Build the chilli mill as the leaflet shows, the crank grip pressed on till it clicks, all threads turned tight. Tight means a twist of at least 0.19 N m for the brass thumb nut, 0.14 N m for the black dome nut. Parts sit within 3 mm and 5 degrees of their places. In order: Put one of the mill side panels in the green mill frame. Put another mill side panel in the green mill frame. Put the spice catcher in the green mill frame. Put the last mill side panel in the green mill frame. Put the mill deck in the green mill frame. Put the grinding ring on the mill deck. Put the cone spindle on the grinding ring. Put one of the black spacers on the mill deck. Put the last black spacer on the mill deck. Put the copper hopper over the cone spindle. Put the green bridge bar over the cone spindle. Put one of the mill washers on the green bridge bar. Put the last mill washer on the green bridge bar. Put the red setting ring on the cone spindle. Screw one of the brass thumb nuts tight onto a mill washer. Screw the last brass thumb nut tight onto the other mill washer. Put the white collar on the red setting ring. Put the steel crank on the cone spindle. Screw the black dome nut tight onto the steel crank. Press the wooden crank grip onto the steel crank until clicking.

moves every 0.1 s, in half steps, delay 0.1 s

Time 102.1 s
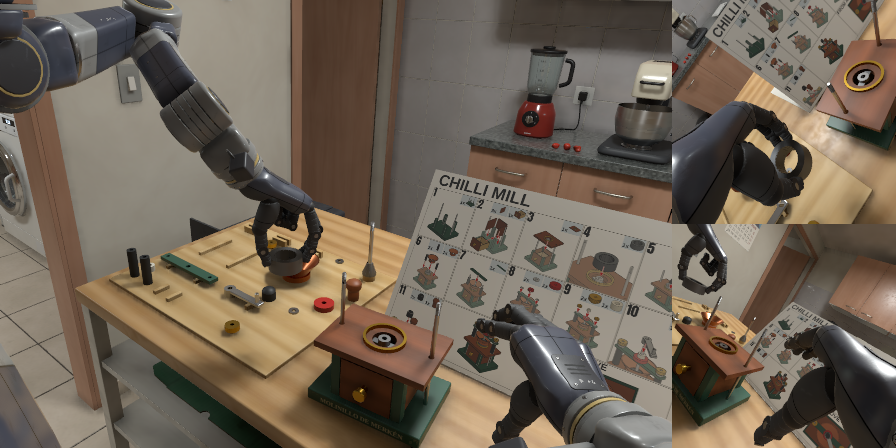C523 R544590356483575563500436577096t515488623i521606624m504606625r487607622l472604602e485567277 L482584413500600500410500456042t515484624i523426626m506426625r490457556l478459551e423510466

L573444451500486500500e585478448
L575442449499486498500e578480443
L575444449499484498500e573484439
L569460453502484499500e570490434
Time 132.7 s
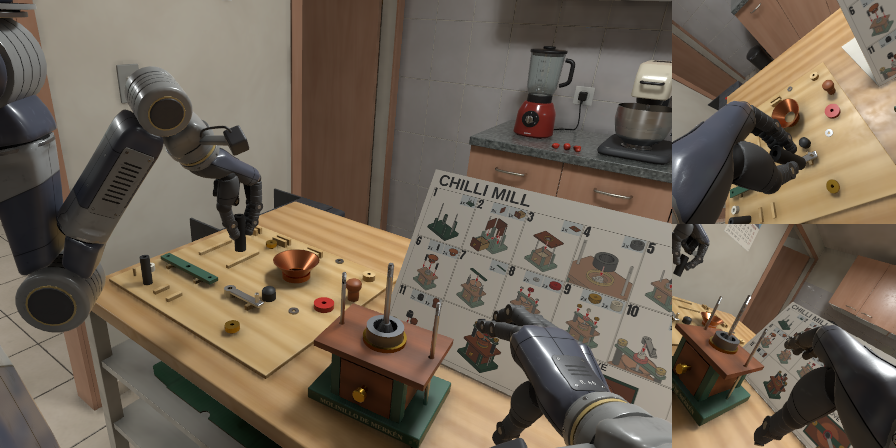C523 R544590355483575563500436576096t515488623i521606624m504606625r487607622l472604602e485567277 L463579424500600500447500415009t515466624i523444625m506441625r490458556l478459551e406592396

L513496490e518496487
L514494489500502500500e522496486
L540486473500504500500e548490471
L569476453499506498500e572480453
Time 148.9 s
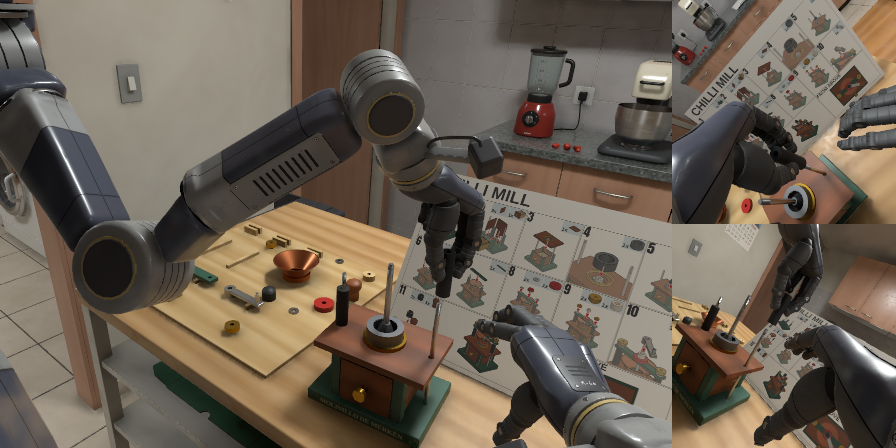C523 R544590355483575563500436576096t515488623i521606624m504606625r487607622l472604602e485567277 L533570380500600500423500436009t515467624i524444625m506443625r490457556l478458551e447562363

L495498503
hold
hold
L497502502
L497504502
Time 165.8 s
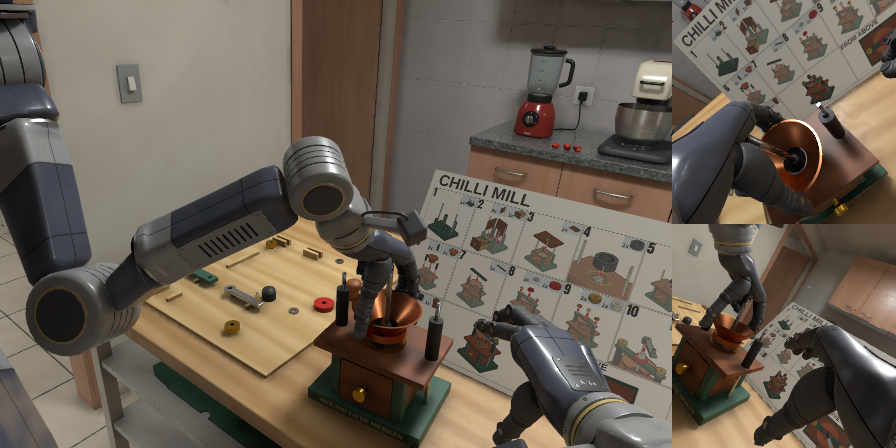C523 R544590355483575563500436576096t515488623i521606624m504606625r487607622l472604602e485567277 L517592389503600496436500424088t515508624i524399625m506411625r490457556l478458551e429579367

Lt500503499i500496499m500487500r500501502l500501501
Lt500503499i500497499m500484500r500504503l501503503
Lr500501505l501502505
Lm500495499r500501504
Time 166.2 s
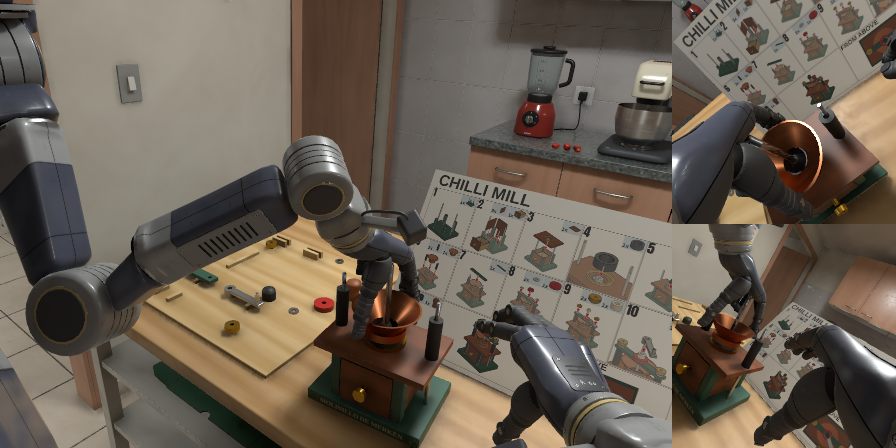C523 R544590355483575563500436576096t515488623i521606624m504606625r487607622l472604602e485567277 L517592389504600496436500424096t515511623i524394624m506396626r490459558l479460553e429579367

Li499500500m500499500r500499505l500500502
Li500501500l500499503
Lr500500503l500500503
Lr500500502
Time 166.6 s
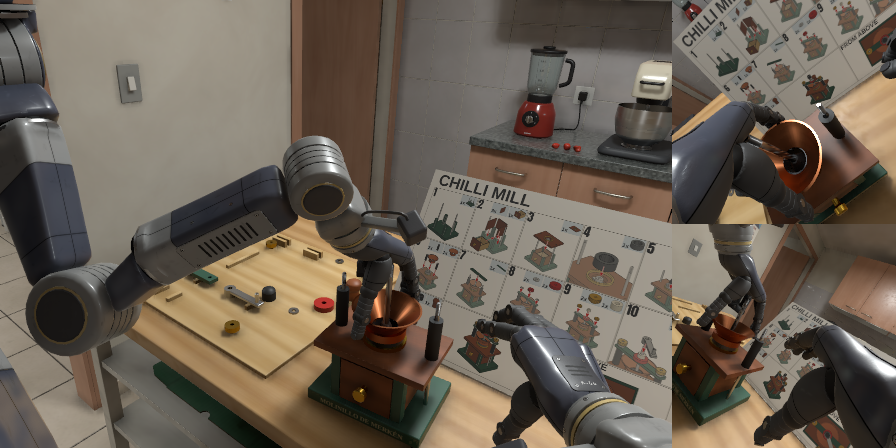C523 R544590355483575563500436576096t515488623i521606624m504606625r487607622l472604602e485567277 L517592389503600496436500424096t515512623i524394624m506393625r490459563l478461556e429579367

hold
Lr500501501l500500501
Lr500501501
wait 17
L495470503
L491440505t500491502i500508502m500504500
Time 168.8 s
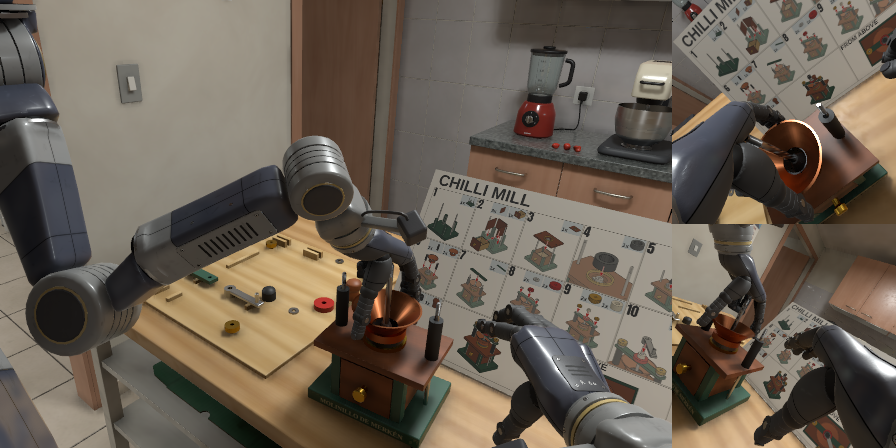C523 R544590355483575563500436576096t515488623i521606624m504606625r487607622l472604602e485567277 L517591389503600496436499424096t515512623i524394624m506393626r490460566l478461559e429579367

L482428516t500483502i500517502m500512500
L466434528501498502500i500515501
L449456543t500490500i500510500m500511500e502498499
L437482555t500492499i500509499m500511499
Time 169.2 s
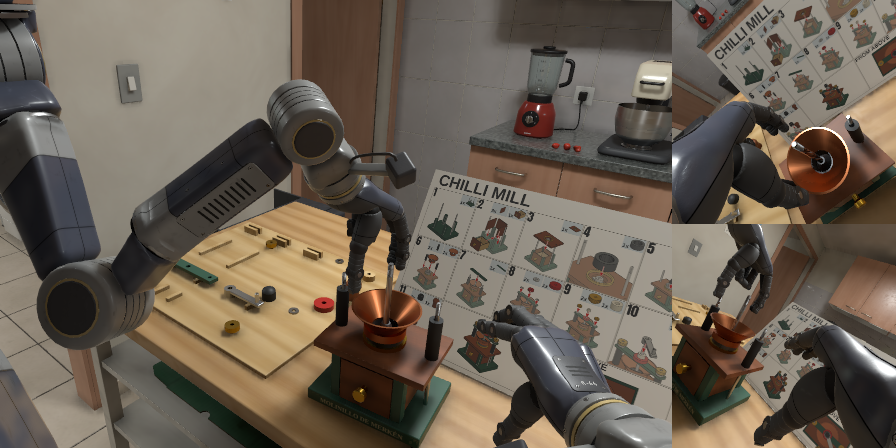C523 R544590355483575563500436576096t515488623i521606624m504606625r487607622l472604602e485567277 L514578392503600497436500423076t515498625i524409626m506403626r490460566l478461559e434576366

L427506561t500490500i500511500m500512500
L423520566501498502500t500489500i500511500m500512500
L423528566t500489500i500510500m500512500
L422530564t500492500i500505500m500511500
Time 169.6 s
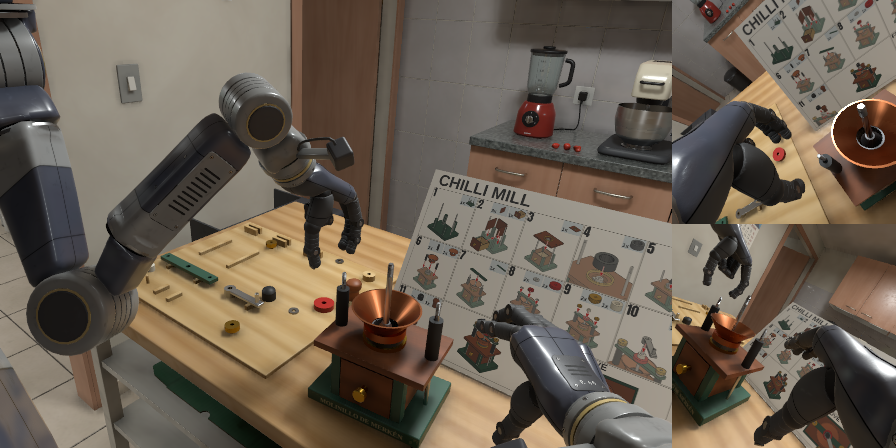C523 R544590355483575563500436576096t515488623i521606624m504606625r487607622l472604602e485567277 L499578405503600497437500423053t515487625i524421626m506417625r490460566l478461559e427582370

L422530564501498502500t500498500i500504500m500505500
L423528566t500501500i500501500m501500500
L423528566t501496499i499504499m500502499r500500499l501500500
L425530565t500498500i500501500m500502500r500500501
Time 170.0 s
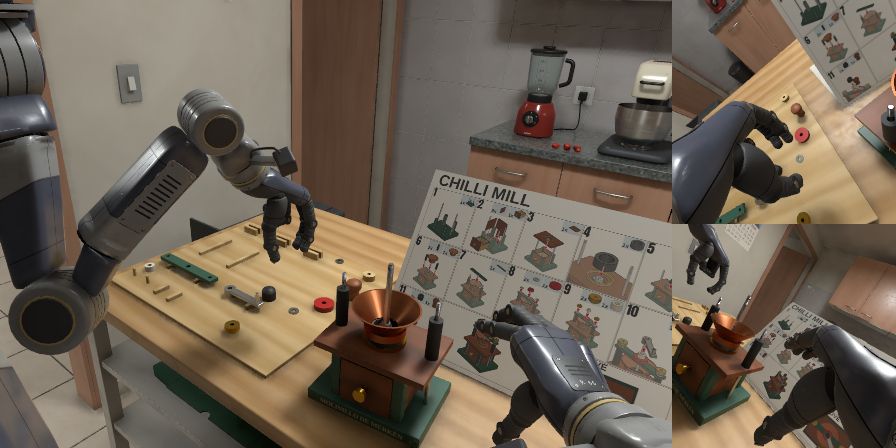C523 R544590355483575563500436576096t515488623i521606624m504606625r487607622l472604602e485567277 L480586421502600498437499422040t515481625i524427625m506426625r490460566l478461559e414589380

L425530565501498502500t500495499i500502500m500503500r500500499
L422528564t500501500i500499500m500500501r500500501
L422528564t500501500i500499500
L424530563503498501500
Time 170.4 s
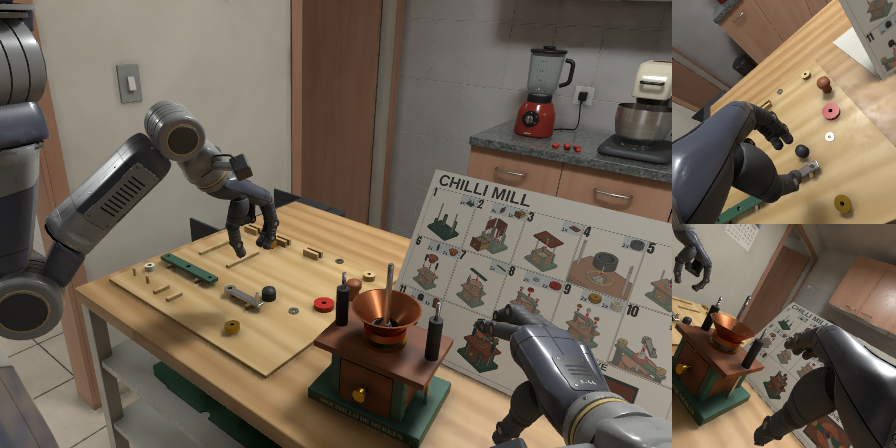C523 R544590355483575563500436576096t515488623i521606624m504606625r487607622l472604602e485567277 L463592436501600498438499421034t515478624i524429625m506428625r490460566l479461559e395593392

L424530563e393478540
L424530563e401472526
L424530563e415470507
L424530563501498502500e431470495
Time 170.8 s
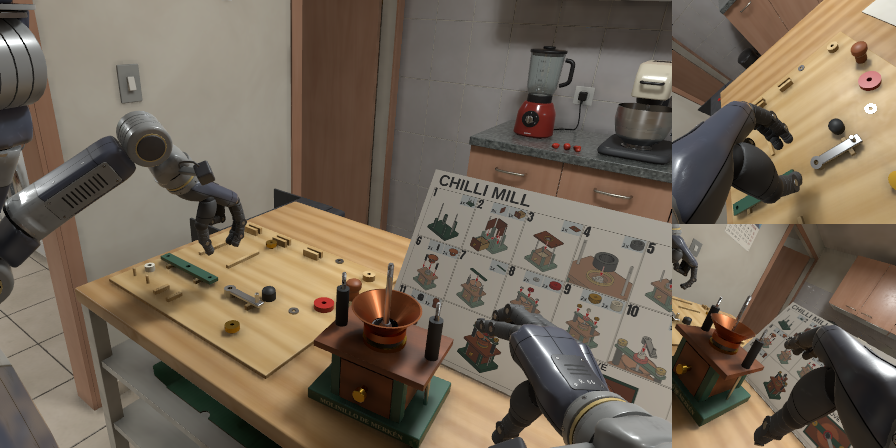C523 R544590356483575563500436576096t515488623i521606624m504606625r487607622l472604602e485567277 L446599450501600499439500421036t515479624i524428625m506428626r490460566l479461559e372588400

L427528564e444472490
L426528562e453474489
L429528560e463480490
L433526555e474484495
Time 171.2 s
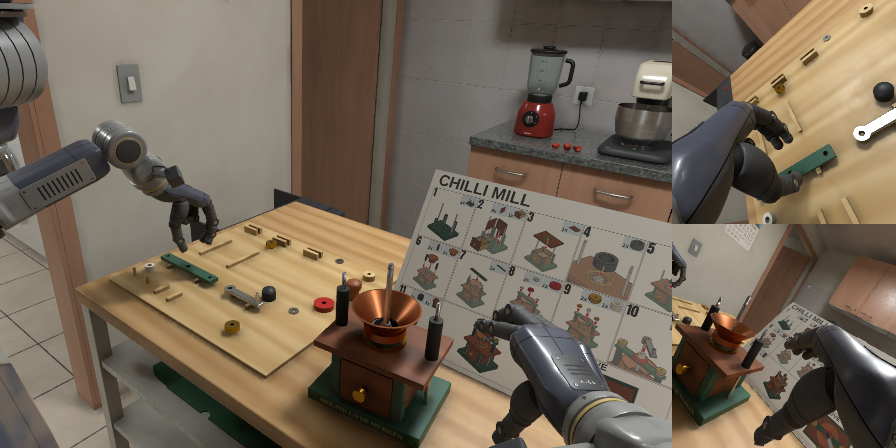C523 R544590356483575563500436576096t515488623i521606624m504606625r487607622l472604602e485567277 L430606465500600499439499420036t515479624i524428625m506428626r490460566l479461559e358582398

L447520544501498502500e480488498
L462514530
L479506515
hold
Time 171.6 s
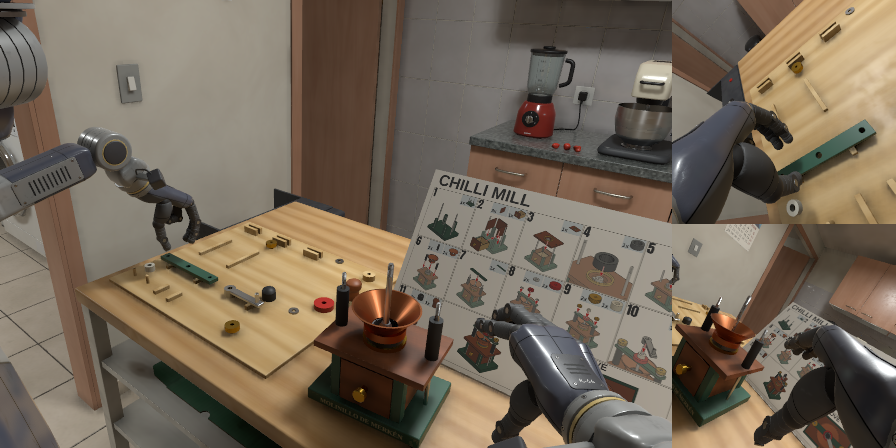C523 R544590356483575563500436577096t515488623i521606624m504606625r487607622l472604602e485567277 L420610473499600499440499420036t515479624i524428625m506428626r490460566l479461559e354579398

hold
hold
hold
L499500498
L500500496
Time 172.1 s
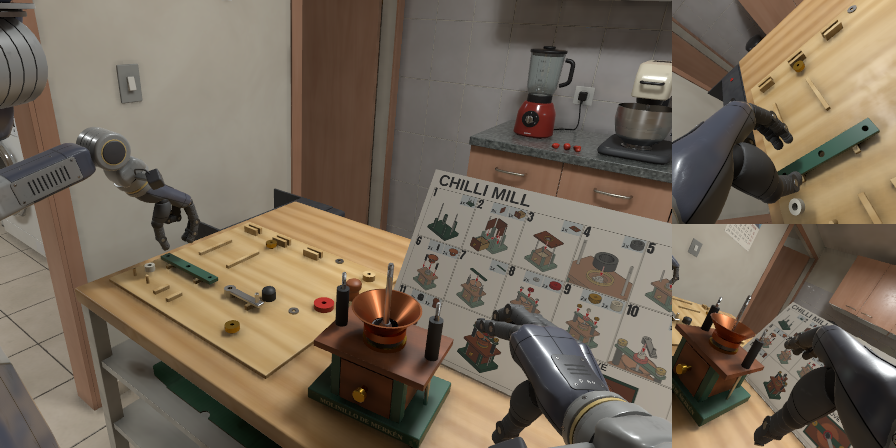C523 R544590356483575563500436577096t515488623i521606624m504606625r487607622l472604602e485567277 L420610474499600499440499420036t515479624i524428625m506428626r490460566l479461559e353579398

L500500496
hold
hold
L513518490
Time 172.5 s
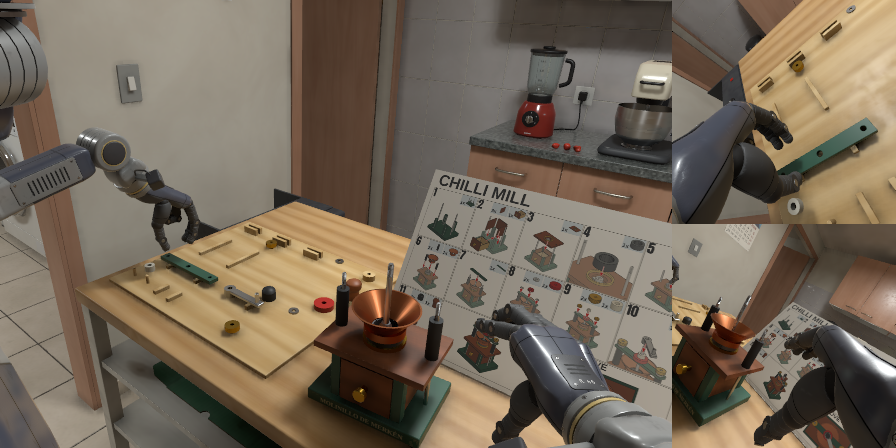C523 R544590356483575563500436577096t515488623i521606624m504606625r487607622l472604602e485567277 L420610473499600499440499420036t515479624i524428625m506428626r490460566l479461559e353579397

L526538482
L526544482
L519542486502500499500t500496500i500504500m500505499
L509534492t500495500i500505500m500506499
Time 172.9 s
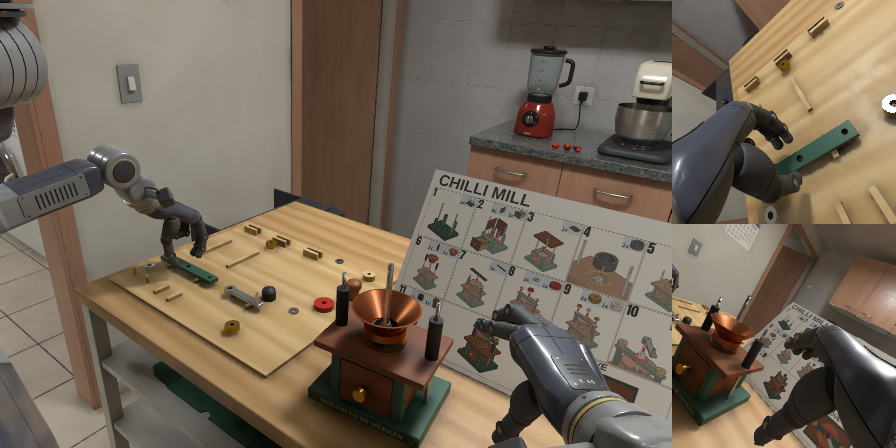C523 R544590356483575563500436577096t515488623i521606624m504606625r487607622l472604602e485567277 L425618470499600500440499420036t515479624i524428625m506428626r490460566l479461559e355580395

L502524496i500505500m500506500
L499512498t500496500i500505500m500505500
L499504498499500498500t500496500i500505500m500505500
Lt500496500i500505500m500505500
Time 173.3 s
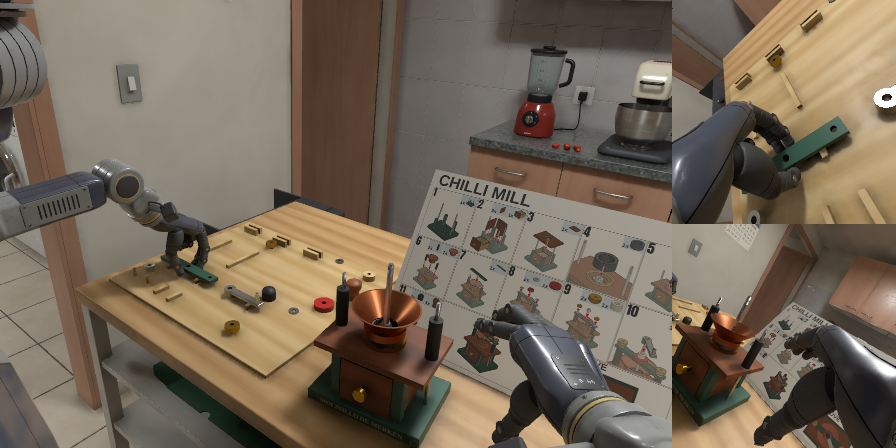C523 R544590356483575563500436577096t515488623i521606624m504606625r487607622l472604602e485567277 L426623469500600500440500420023t515473624i524435625m506435625r490460566l479461559e355580393

Lt500496500i500505500m500505500
Lt500499500i500501500m500501500
Lt500493498i499502499m500502498r500500499
Lt501486496i499505498m500505497r500500497l500500497
Lt502482494i499508497m500508496
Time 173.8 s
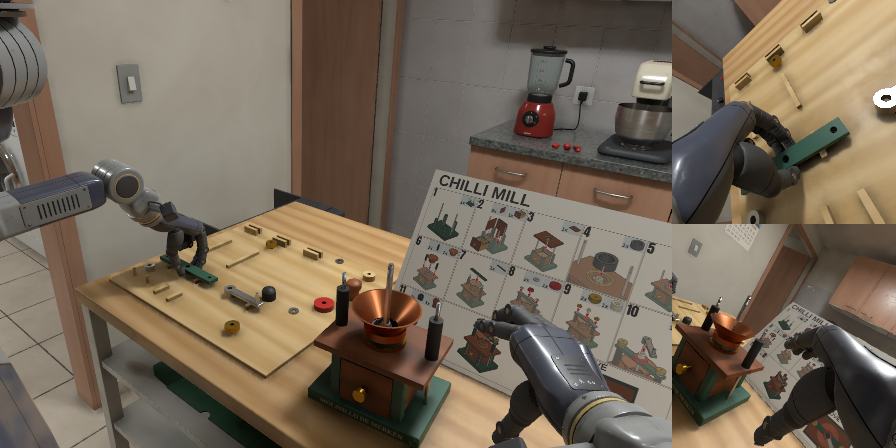C523 R544590356483575563500436577096t515488623i521606624m504606625r487607622l472604602e485567277 L426623469500600500440500420019t515472625i524438626m506438625r490460566l479461559e355580393

Lr500500497
Li499509497m499509497r500500497l501499498
Lt501484495r500500497l501499498
Lr500500497l500499498
L498498501
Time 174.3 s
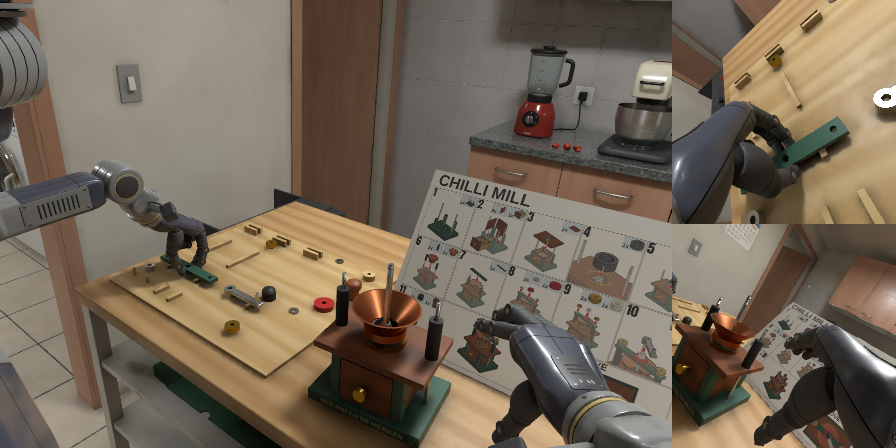C523 R544590356483575563500436577096t515488623i521606624m504606625r487607622l472604602e485567277 L426623469500600500440500420017t515470624i524438625m506438625r490460561l479460555e355580393

L498496501r500500497l500500498
hold
hold
Lr500499498l500499498
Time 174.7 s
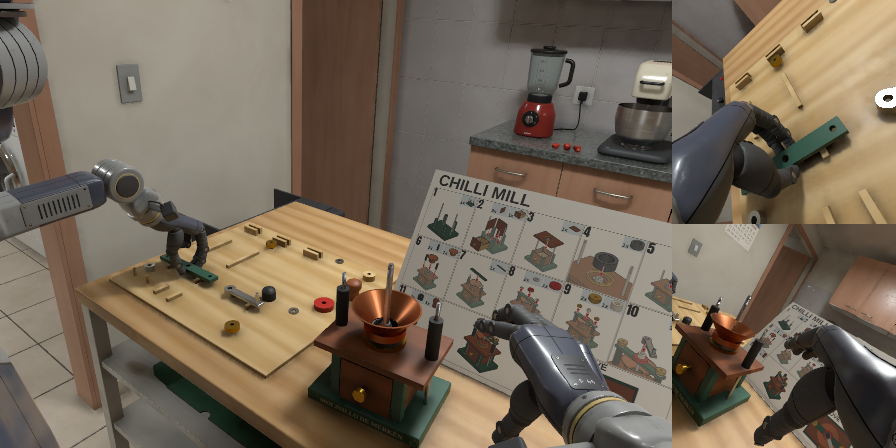C523 R544590356483575563500436577096t515488623i521606624m504606625r487607622l472604602e485567277 L426622469500600500440500420017t515470624i524438625m506438625r491460558l479459553e356580393

hold
L501486497
L505460492r499498499
L521446480
L541448463500498500500
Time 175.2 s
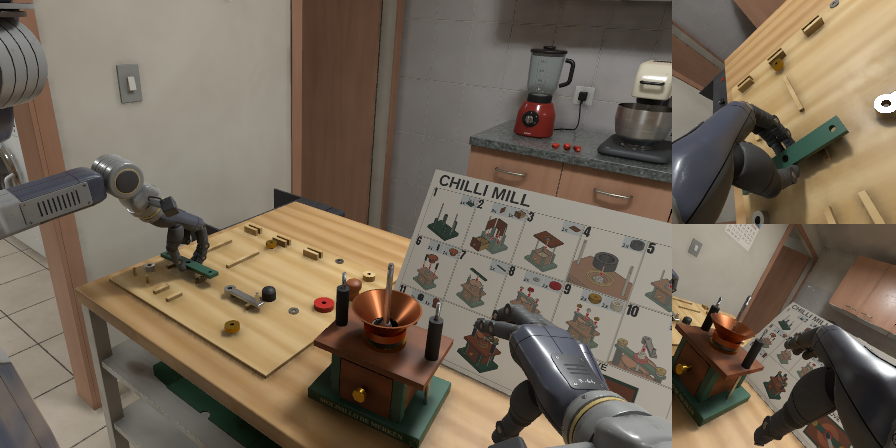C523 R544590356483575563500436577096t515488623i521606624m504606625r487607622l472604602e485567277 L426620469500600500440500420017t515470624i524438625m506438625r491459557l478459551e356581394

L556452447
L566452439500498500500
L569452436500496500500e553526517
L569454436
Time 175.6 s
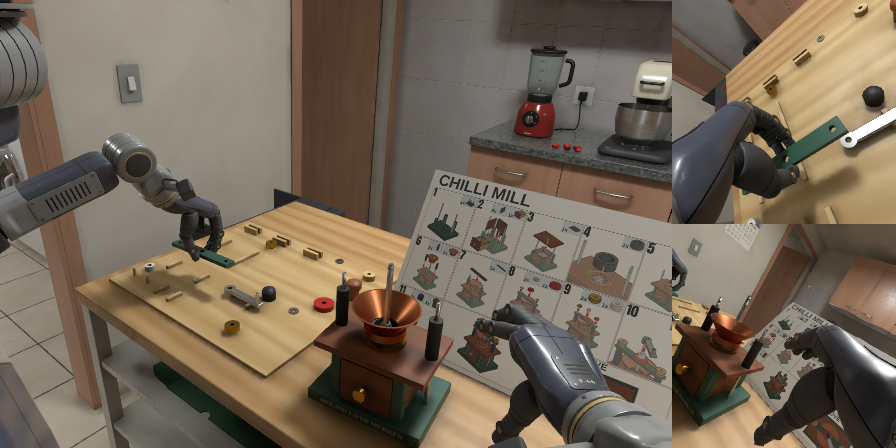C523 R544590356483575563500436577096t515488623i521606624m504606625r487607622l472604602e485567277 L436609460500600500441500419017t515470624i524438625m506438625r490458556l478458551e363585395

L571454435500498500500
L571452435
L571452435500498500500
L571452435
